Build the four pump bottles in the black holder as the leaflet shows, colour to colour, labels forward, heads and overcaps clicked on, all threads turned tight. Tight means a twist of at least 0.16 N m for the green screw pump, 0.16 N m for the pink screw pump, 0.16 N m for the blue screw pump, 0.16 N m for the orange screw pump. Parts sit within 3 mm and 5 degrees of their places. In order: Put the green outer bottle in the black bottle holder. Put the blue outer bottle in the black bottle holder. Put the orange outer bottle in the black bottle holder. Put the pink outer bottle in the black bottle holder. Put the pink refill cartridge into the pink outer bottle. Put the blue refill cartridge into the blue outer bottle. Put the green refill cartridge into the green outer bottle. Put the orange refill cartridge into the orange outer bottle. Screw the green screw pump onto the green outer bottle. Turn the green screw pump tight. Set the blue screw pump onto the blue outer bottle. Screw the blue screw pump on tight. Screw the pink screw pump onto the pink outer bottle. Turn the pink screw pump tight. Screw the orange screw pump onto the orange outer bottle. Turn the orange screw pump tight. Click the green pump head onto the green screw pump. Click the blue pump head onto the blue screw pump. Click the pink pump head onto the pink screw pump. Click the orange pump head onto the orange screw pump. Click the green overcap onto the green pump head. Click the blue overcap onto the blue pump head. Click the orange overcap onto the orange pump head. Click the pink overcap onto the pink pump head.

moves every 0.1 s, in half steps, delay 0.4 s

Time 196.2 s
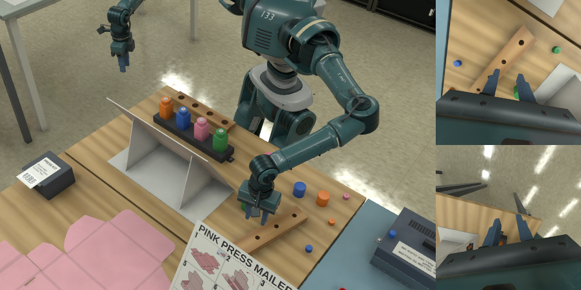C544 R418765623501600499519500598033e452696688 L536778453500600500408500540037e599699486

L388528550498484500500
L395526553498490500500
L418524546
L444524535
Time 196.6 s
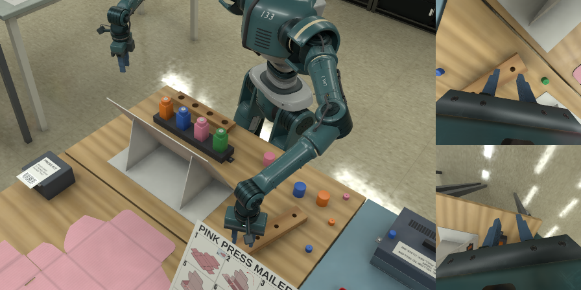C544 R417765623501600500519500598033e452696688 L524788444500600501402500519037e579702484

L471514519
hold
hold
hold
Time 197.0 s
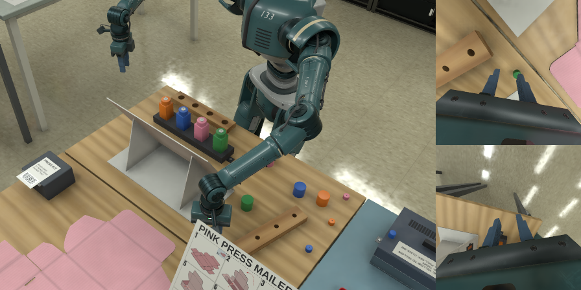C544 R417765624501600499519500598033e452696688 L501795455501600500401501510037e559707487

hold
hold
hold
L496508498
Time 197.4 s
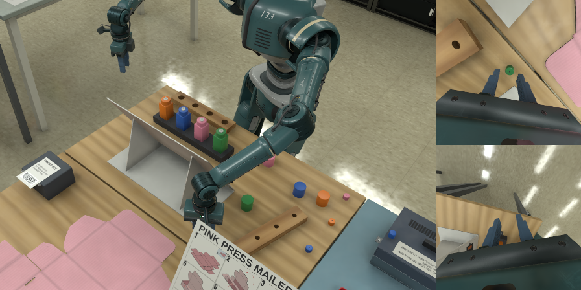C544 R418765623501600499519500598033e452696688 L499796456500600500401500511037e558708487

L494518498
L496526500
L498526500
L500520498
L500512500
L500506500
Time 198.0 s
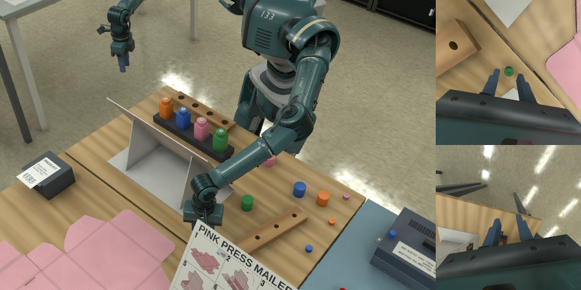C544 R418765624501600499519500598033e452696688 L498798456500600500401500511037e557709488

L500502500
hold
L500500500500500500463
hold
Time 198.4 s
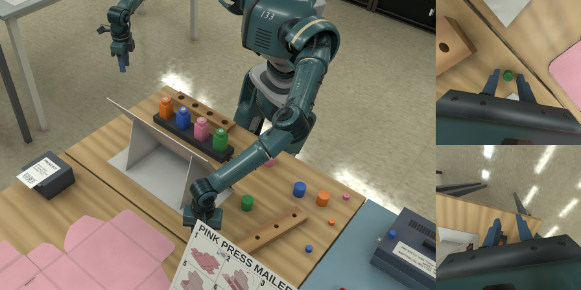C544 R418765623501600499519500598033e452696688 L498802456500600500401500511037e555712489

hold
hold
hold
hold
hold
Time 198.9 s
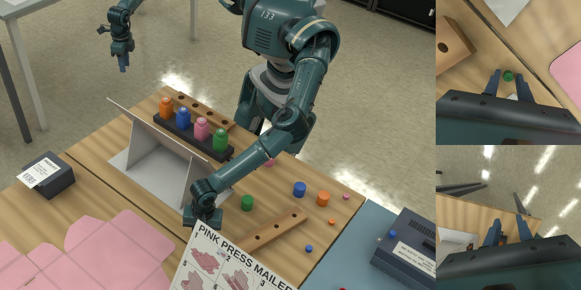C544 R418765624501600499519500598033e452696688 L498802456500600500401500511029e555712489

hold
L512482491
L529464481
L563454469
L590452467e587458476
L600444493
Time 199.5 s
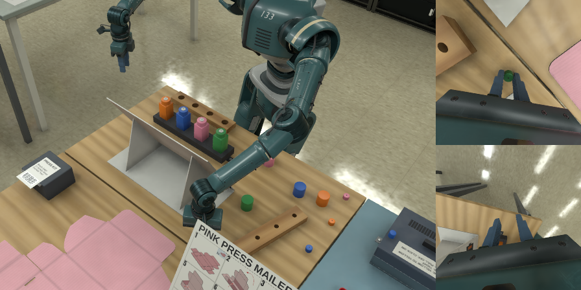C544 R418765624501600499519500598033e452696688 L498802456500600500401500511020e555712489

L592438529
L571440567
L547444594
L524450611
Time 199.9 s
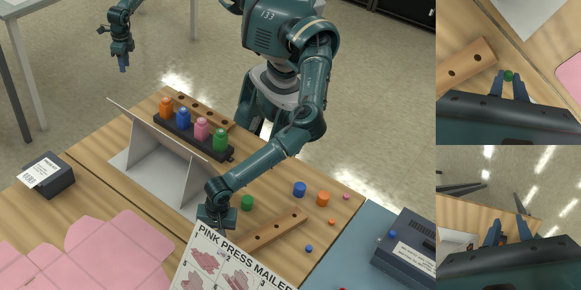C544 R417765623501600499519500598033e452696688 L513792450500600499401500511020e575702484

L510456618
L498462618
L490464621
L484470623
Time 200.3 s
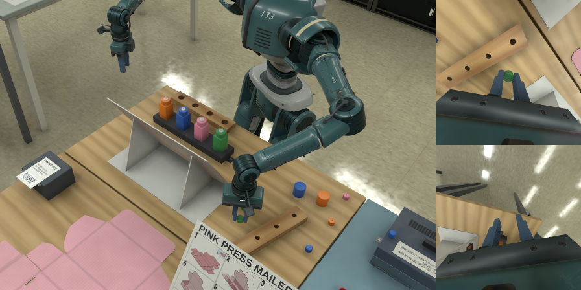C544 R418765624501600499519500598033e452696688 L526779466499600499401499511020e596697485

L480474623e462486494
L476478623e441482491
L472480622500500500500
L468484624
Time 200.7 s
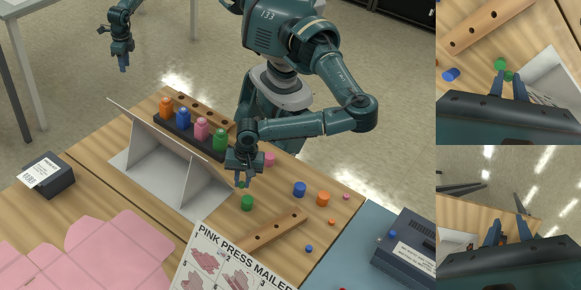C544 R418765624501600499519500598033e452696688 L526771489500600500401500511020e599697486

L466488624
L464498622e374490512
L464506616e373492522
L473518591
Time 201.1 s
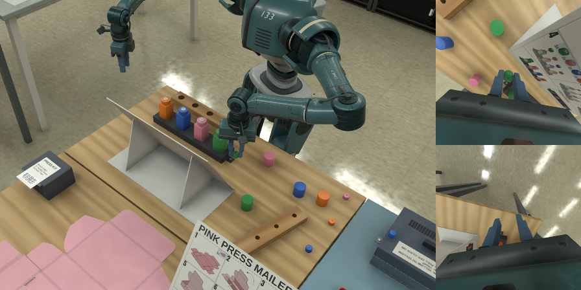C544 R418765623501600499519500598033e452696688 L521765519500600500401500511020e582693484

L481528561
L490520531500500502500
hold
hold
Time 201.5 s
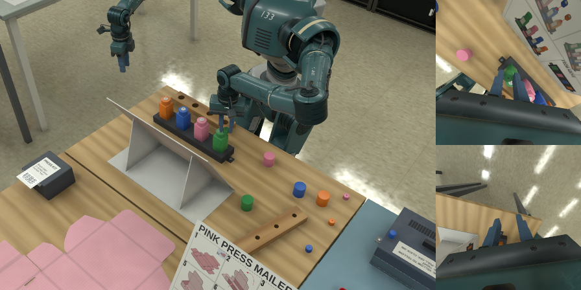C544 R417765624501600499519500598033e452696688 L513765544500600500401500511020e556692487

hold
L500502500
hold
hold
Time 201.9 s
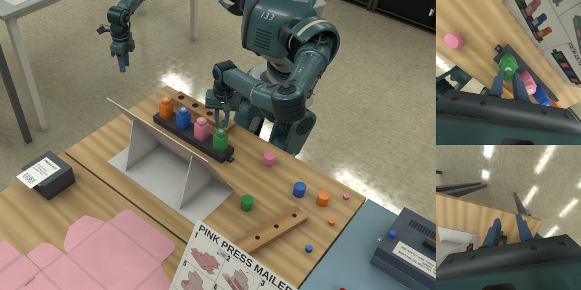C544 R418765623501600499519500598033e452696688 L512768550500600500401500511020e551694489

hold
L500506500
L500512498
L500514498
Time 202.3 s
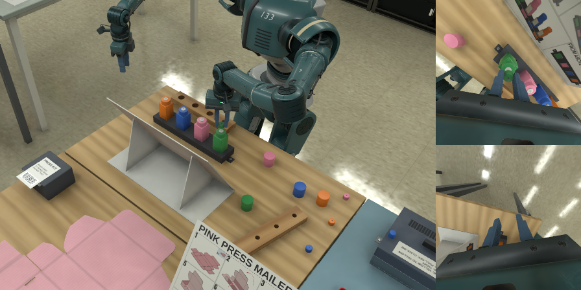C544 R418765623501600499519500598033e452696688 L512769550500600500401500511020e552694489

L500514500
L498512500
L498512500
L500518500
L500526500
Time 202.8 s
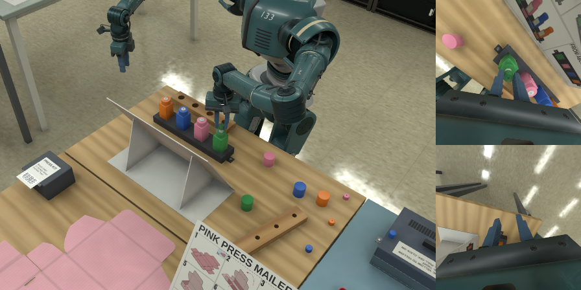C544 R418765623501600499519500598033e452696688 L512771549500600500401500511020e551695489

L500524500
hold
L500500500
L500486500
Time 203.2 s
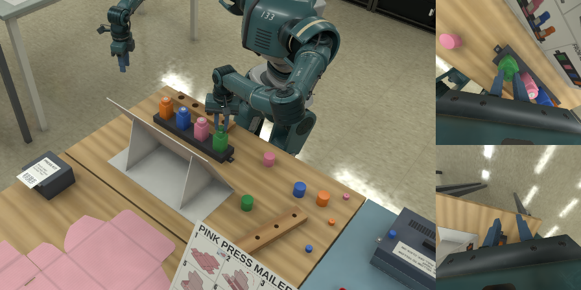C544 R418765624501600499519500598033e452696688 L512773550500600500401500511020e551697489

L500484500
L500490500
hold
hold
